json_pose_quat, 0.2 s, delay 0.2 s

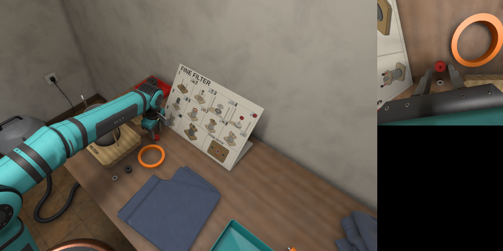R 737 7 868, 0 0 -100, -100 -4 0, 40. Base. Camera 281 -432 1654, 56 33 -76, 52 -85 1
{"arm": {"position": [0.737, 0.007, 0.868], "rotation": [0.000, -0.722, 0.692, 0.000], "gripper": 0.040}, "base": [0.000, 0.000, 0.000]}

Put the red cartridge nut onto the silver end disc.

{"arm": {"position": [0.737, 0.007, 0.842]}}
